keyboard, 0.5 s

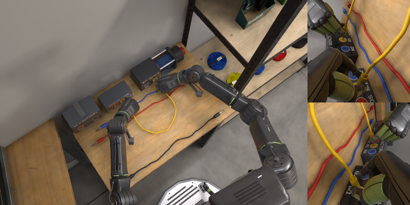R 37 1362 603, -39 78 49, -78 0 -62, 3, tips 16 34 124, 15 60 126, 6 45 62, -10 43 56, -22 42 50. L -119 1364 492, -37 79 49, -81 0 -59, 1, tips 15 -36 124, 16 -61 125, 7 -45 63, -10 -42 56, -22 -42 51. Base. Camera 1408, 1 94 35, 100 -1 0

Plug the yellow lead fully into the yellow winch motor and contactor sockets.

R> a7 r1 w10 x3 thumb 1 9 -5 index 2 -10 -6 L> a7 r1 w9 x1 thumb 2 -7 -6 index 2 6 -6
